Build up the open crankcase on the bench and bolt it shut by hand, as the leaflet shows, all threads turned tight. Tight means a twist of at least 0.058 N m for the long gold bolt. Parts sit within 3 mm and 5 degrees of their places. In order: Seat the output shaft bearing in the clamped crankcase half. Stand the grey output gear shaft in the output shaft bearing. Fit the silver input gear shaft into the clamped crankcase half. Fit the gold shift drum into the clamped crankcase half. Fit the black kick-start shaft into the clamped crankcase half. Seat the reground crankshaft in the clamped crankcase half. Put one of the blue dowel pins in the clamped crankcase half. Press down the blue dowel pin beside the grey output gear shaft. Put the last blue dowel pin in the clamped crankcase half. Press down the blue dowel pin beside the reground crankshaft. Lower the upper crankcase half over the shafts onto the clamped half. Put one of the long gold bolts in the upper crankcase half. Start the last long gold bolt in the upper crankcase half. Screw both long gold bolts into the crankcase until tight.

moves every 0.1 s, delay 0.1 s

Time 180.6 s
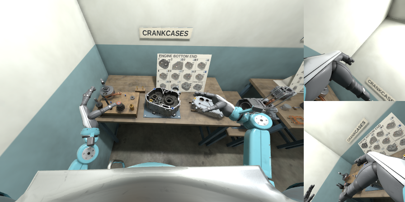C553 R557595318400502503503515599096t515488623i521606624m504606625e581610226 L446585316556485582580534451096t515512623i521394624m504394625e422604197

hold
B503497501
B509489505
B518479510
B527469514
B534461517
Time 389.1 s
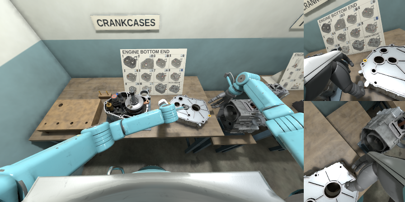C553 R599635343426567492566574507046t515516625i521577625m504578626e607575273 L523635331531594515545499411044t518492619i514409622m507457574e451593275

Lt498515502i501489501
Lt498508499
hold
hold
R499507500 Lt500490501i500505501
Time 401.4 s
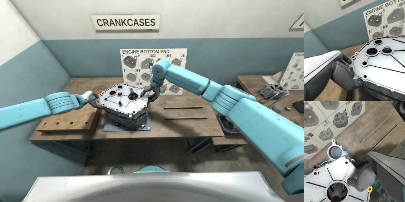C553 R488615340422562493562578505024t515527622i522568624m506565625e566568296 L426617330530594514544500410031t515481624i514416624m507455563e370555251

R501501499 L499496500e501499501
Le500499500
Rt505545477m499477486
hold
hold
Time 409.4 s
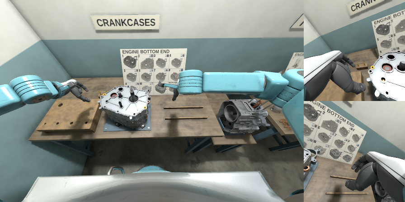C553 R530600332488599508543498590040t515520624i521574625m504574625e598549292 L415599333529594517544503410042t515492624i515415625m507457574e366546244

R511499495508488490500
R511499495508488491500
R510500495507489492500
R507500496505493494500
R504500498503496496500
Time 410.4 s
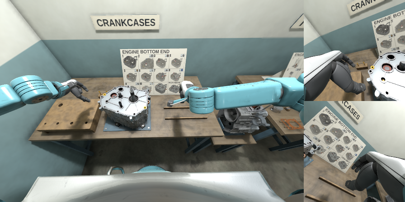C553 R538599329504597526514474595040t515520624i521574625m504574625e605547287 L415600333529594518544503410042t515492624i515415625m507457574e366546244

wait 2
B502504500
B507514500
B514528501
B521539501
B524546501
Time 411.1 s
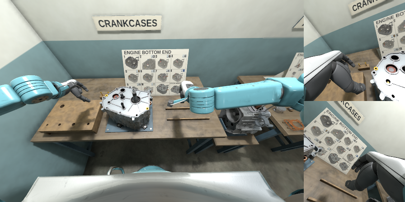C553 R538599329503597526514474595040t515520624i521574625m504574625e602547289 L414599333528594518544503410042t515492624i515415625m507457574e363546246

B524546501
B521540500
B515529500
B508515500
hold
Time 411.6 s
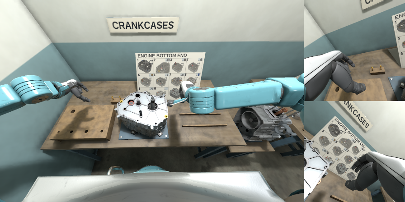C553 R538599329504597526514474596040t515520624i521574625m504574625e606547287 L415600333529594517544503410042t515492624i515415625m507457574e367546244

hold
hold
hold
hold
hold
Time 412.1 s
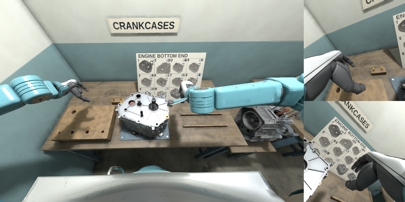C553 R538599329504597526514474596040t515520624i521574625m504574625e605547287 L415600333529594518544503410042t515492624i515415625m507457574e366546244

hold
Li500499500
Lt500505501i500493501
Lt500512500i500486500
Lt500517499i500483498
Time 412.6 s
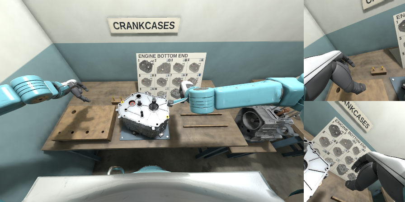C553 R538599329504597526514474596040t515520624i521574625m504574625e605547287 L415600333529594518544503410042t515492624i515414625m507457574e366546244

Lt500515498i500487498
hold
hold
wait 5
Rt500498501i500503501m500498499
Rt500490502i499512502m501486492
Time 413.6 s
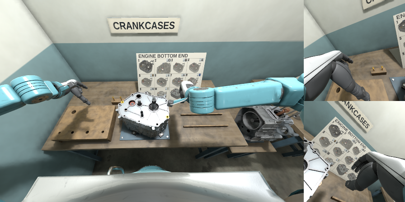C553 R538599329504597526514474596040t515520624i521574625m504574625e605547287 L415600333529594518544503410072t515512623i515394624m507457574e366546245

Rt500479501i496522501m501472474
Rt501473499i495526498m502473462
Rt501478497i496519496m501486464
Rm501495478
hold
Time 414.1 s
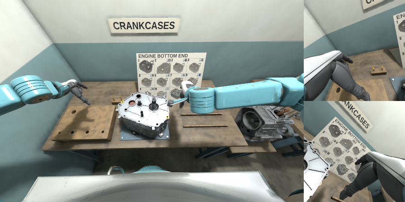C553 R538599329504597526514474596068t515491624i516604624m506544583e605547287 L415600333529594518544503410072t515512623i515394624m507457574e366546244

Rm500499494
hold
hold
hold
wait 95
L501503504500502501500
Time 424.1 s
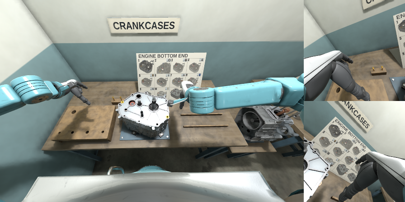C553 R538599329504597526514474596071t515488623i516606624m506543575e605547287 L415600333529594518544503410072t515512623i515394624m507457574e366546244

L504508511500505502500
L509516520501510504500
L514523528502515506500
L518529534502518508500
L522534537503520510500
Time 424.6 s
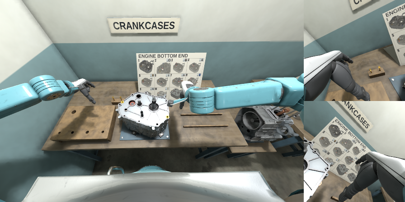C553 R538599329504597526514474595071t515488623i516606624m506543575e605547287 L418606340526595515531506405072t515512623i515394624m507457574e369551252

L526538538504522511500
L529540536505523513500
L530539533506523513500e532526530
L530535528507521513500e533525526
L527530522507518511500e530520521
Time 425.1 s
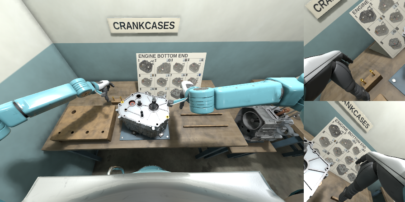C553 R538599329504597526514474596071t515488623i516606624m506543575e605547287 L433627360510598514486516402072t515512623i515394624m507457574e384563270

L523523516506515510500e525514516
L516516510504510507500e517510510
L508508505502505504500e509506505
L502503502
hold
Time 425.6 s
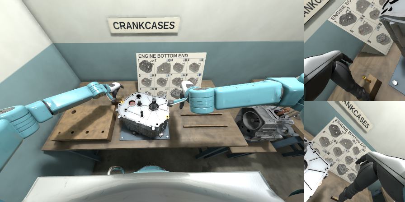C553 R538599329504597526514474596071t515488623i516606624m506543575e605547287 L441636367500598521465519408072t515512623i515394624m507457574e395570277

hold
hold
hold
L500500499
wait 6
R501499500499497500500t500504501i500490502 L501499500t500490502i500510502
R503498500499493499500t500509501i500484501 Lt500485502i500515502
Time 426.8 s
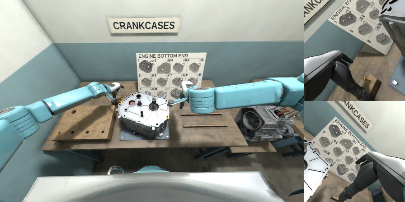C553 R538599329504597526514474596071t515488623i516606624m506543575e605547287 L441636367500598521465519408072t515512623i515394624m507457574e395570277

R505496499498489499500t500512501i500484496 L501499500500500499500t500485499i500516498
R507495499497485499500t500512499i500487490 Lt500488494i500512492
R507494499497483499500t499511494i500488483 Lt500490488i500511485
R508494499497482499500t499512487i500489487 Lt501489484i501510485
R508493499496482498500t500512484i501490493 Lt501490487i502510490
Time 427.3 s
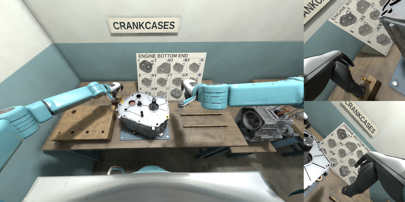C553 R540597329501598522493478597043t515504623i516581615m506543575e613543280 L441636367501598521465520408040t515492619i515417617m507457574e395570277

R508494499496482498500t501510487i501490498e518486480 Lt501488493i502510496
R507494500496482499500t501512494i501489500 Lt501490498i501510500
R507494500496482499500t502510498i501495500 Lt501489499i500505500
R507494499497482499500t502511499i501496500 Li501505500
R508493499497481499500t500505498i501493497m500500498 Lt500502499i501503498
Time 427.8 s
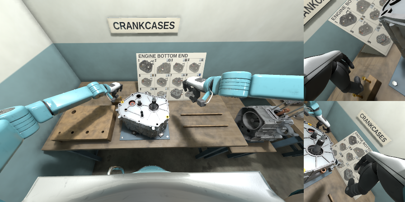C553 R544594328497599515461485591017t516522607i517566608m506543575e622537270 L441636367501598521465520408016t517475607i517432608m507457574e395570277

R508494499496481498500t499495500i500498500m500501500 Lt500494497i502514494m500500498
R507494499496482498500t500498500 Lt500502500i500502500m500500501
R507494500497482498500t501502500m500500501 Lt500499501
R507494500497482499500t501504500 Lt500500501i499499502m499500501
R507495499497483499500t500504500i500499500 Lt501488496i502510495m500500498
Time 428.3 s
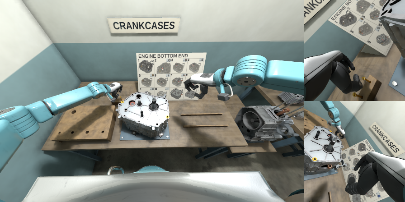C553 R548591327496600508435491576014t517524606i518564608m506544574e625533265 L441636367501598521465520408008t517471605i518440606m507457573e395570277

R506495499497484498500t501511496i502489494m500500498e499493502 Lt500499500i500500501m500499500
R504496499497488499500t500502500i500500499m500501500 Li499495502
R502497499498492500500i500503501
R501498499499496500500i499506503m500500501 Lt500502501
R501500500500498499500
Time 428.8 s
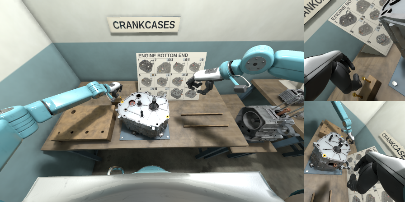C553 R551587326496600502417496555006t518532605i518562606m506544574e625530265 L441635367501598521465520408008t517470606i518437608m507456574e395570277

hold
hold
hold
hold
hold
L500503500498501500500
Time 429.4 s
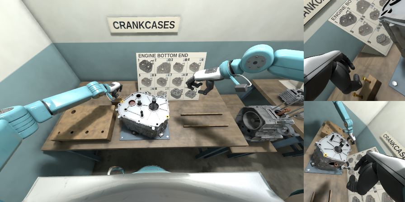C553 R551587327497600502416496554009t518530606i518564608m506543574e625530265 L441635367501598521465520408009t517470606i518436608m507456574e394570277

L500505500494501500500
L500507501490500500500
L500509502488500501500
L500513502489500500500
L500516501491500500500e517499510
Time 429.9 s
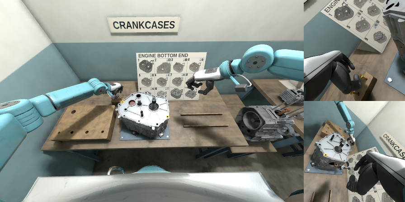C553 R551588327497600502416496554009t518530606i518564608m506543574e625530265 L441639367500600506464506407009t517470606i518436608m507456574e398567281

L500516500e514502506
L500513500
L500510499
L500504501
hold
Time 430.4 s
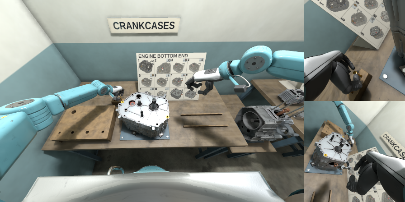C553 R551588327497600502416496554009t518530606i518564608m506543574e625531265 L441647366500600500464500407009t517470606i518436608m507456574e404569284

hold
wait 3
Lt500495500i500505500
hold
Li500505500
Li500505500
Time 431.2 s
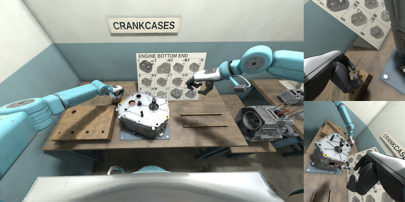C553 R551588327497600502416496554009t518530606i518564608m506543574e625531265 L441647367500600500464500407003t517466606i518440608m507456574e404569284

Lt500499500i500505500
Lt500499500i500505500
Lt500501499i500501499
Lt501498498i501503498m500501498
Lt501495496i501505496m500500497
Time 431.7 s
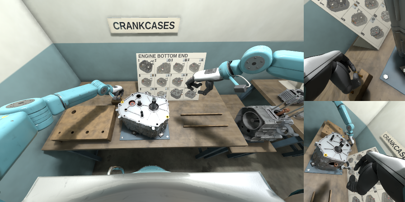C553 R551588327497600502416496554009t518530606i518564608m506543574e625531265 L441646367500600500464501407001t517466607i518444609m507456574e404569284

Lm500500497
L500498500t500493497i501507497m500500497
L500493500m500500497
L500486500m500500497
L500479500m500500497
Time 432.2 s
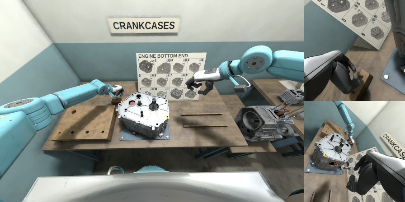C553 R551588327497600502416496554009t518530606i518564608m506543574e625531265 L441645367500600500464501407001t517466606i518444608m507456569e403569284

L500475499
L500473499m500500497
L502469498
L506464494m500500497
L512459489e486479498
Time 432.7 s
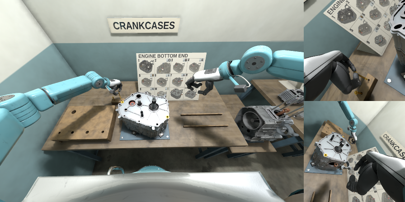C553 R551588327497600502416496554009t518530606i518564608m506543574e625531265 L442630366500600501464501407001t517466607i518444609m507456565e398563283

L517457483
L521458478499500500500m500499499
L525460476499499500500
L527463474
L529465473
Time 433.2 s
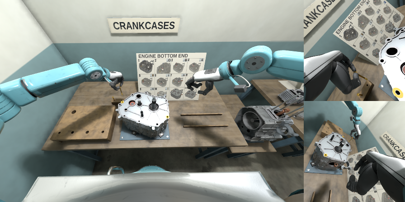C553 R551588327497600502416496554009t518530606i518564608m506543574e625531265 L452608356500600500465501406001t517466607i518444609m507455563e391554282

L531467472
L533470471
L535473471499499500500e510488511
L537475470e514489513
L538478470e519490515
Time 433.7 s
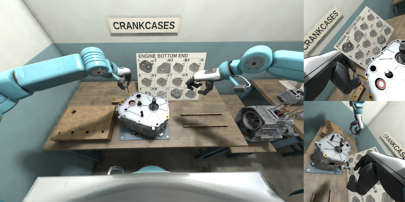C553 R551588327497600502416496554009t518530606i518564608m506543574e625531265 L467593342500600500466500406002t517466607i518444609m507455563e393548285

L539481470500499500500e522492516
L540484470e528493518
L542487471e532494518
L543491471e538495518
L545495472e543497517
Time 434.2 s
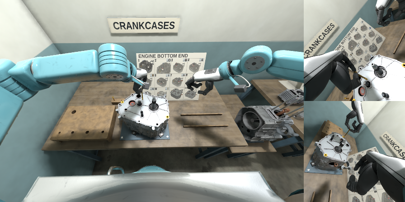C553 R551588327497600502416497554009t518530606i518564608m506543574e625531265 L488584326500600500467500405002t517466607i518444609m507455563e407544294

L546501473e546501515
L546506476e548503511
L543513479e545507507
L537520484e539511503
L527522489e527511501
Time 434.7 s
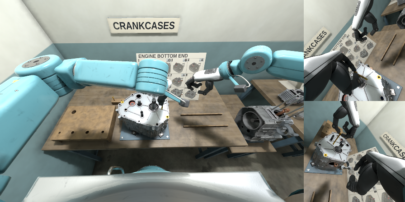C553 R551588327497600502416496554009t518530606i518564608m506543574e625531265 L514587312500600500467500406002t517466607i518444609m507455563e431544300

L515518495e515510499
L506512498
hold
L500502500
hold
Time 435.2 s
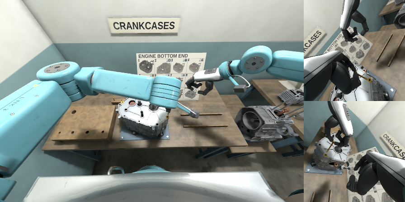C553 R551588327497600502416496554009t518530606i518564608m506543574e625531265 L520593309500600500467500406002t517466607i518444609m507455563e439549300

L500501500500499500500
L500500500
hold
hold
L500503500501500499500
L501508500502500499500
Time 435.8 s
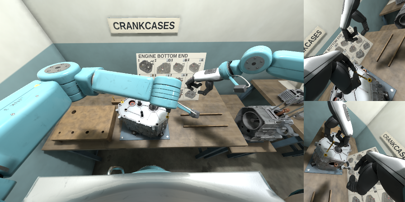C553 R551588327497600502416496554009t518530606i518564608m506543574e625531265 L520594309500600500468500405002t517466607i518444609m507455563e439549300

L501513500
L500514500
L500512500
L500508500
L500507500
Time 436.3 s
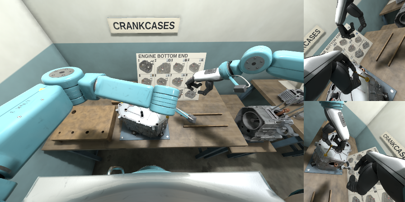C553 R551588327497600502416496554009t518530606i518564608m506543574e625531265 L520599309501600502468502405002t517466607i518444609m507455563e439552300

L500509500
L500513500
L500516500
L500518500e499506499
L500519500
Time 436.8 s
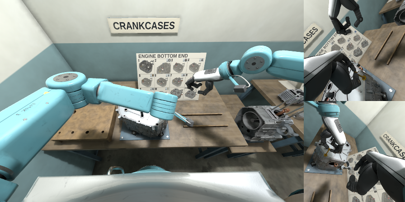C553 R551588327497600502416496554009t518530606i518564608m506543574e625531265 L520606309501600502468502405002t517466607i518444609m507455563e439556299

L500518500
L500517500
L500516499
L500513499
L500508500
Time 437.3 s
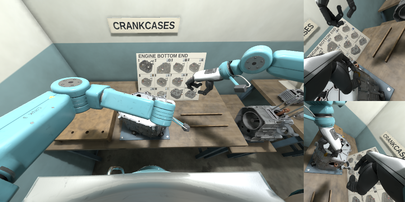C553 R551588327497600502416496554009t518530606i518564608m506543574e625531265 L520615309501600502468502405002t517466607i518444609m507455563e439560298

hold
L500501500
hold
R500500500
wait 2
Lt501497499i501504498
Lt500501500i500501500
Li500499500
Lt500502500i500498500
Lt500503500i500497500
Lt500503500i499496500
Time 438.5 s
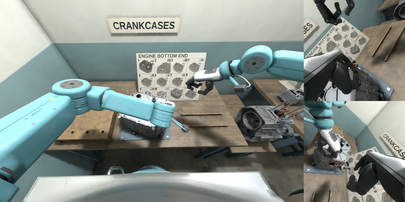C553 R551588327497600502416496554009t518530606i518564608m506543574e625531265 L520617309501600502468502405003t517467606i518443609m507455563e439561297

Lt500503500i499493500m500501505
Lt500501500i499495499m500500506
Lm500500506
Lm499500506
L500495500
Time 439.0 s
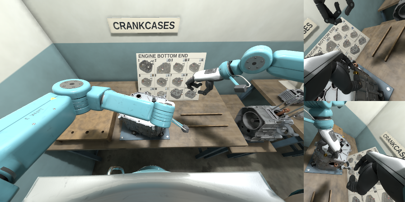C553 R551588327497600502416496554009t518530606i518564608m506543574e625531265 L520617309501600502468502405010t517470606i518437608m507456568e439561297

L500487500m500500502
L498475501501500499500m500500502
L496464501502500498500e494480505
L490457502504500497500e487476506
L483454504507499494500m500500501e478478504
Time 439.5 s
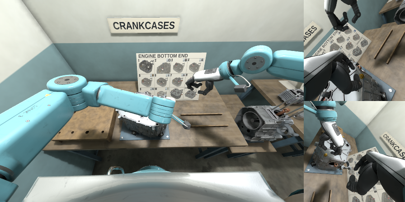C553 R551588327497600502416496554009t518530606i518564608m506543574e625531265 L519607310502600503468504405009t517470606i518436608m506456573e437557299

L475457507511498492500e470483500
L470464511513496492500e464487497
R497502498500499500500 L465474515515495493500e462493493
R492505495500496500500 L461482519515494494500e458496490
R485510491499493499500 L458491523514493496500e458498487
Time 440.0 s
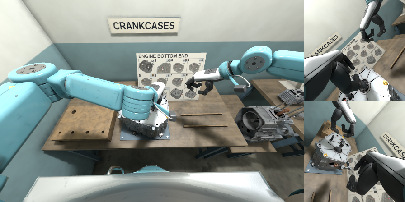C553 R551588327497600502416496554009t518530606i518564608m506543574e625531265 L508588314513597521473524407009t517470606i518436608m506456574e421548298

R477515488499490499500 L456498527511493498500e460501483
R471518484500487499500 L456505529509492500500e463502482
R467521482500484499500 L457510530507492502500e468501483
R466522481500484499500 L459514530505493502500
R465522481499484500500 L460517530505494502500
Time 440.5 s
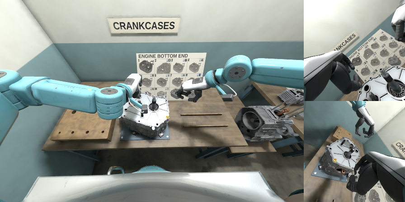C553 R540595321498600501408498538009t518530606i518564608m506543574e620532273 L486585328514589543487545411009t517470606i518436608m506456574e401548290

R467520481499485500500 L460520529505494502500
R470518483500486499500 L460522528504494502500e482505484
R477515487500489499500 L460524528501494502500
R485510492500493500500 L461524528499495502500
R492506496500496500500 L462526526497496502500
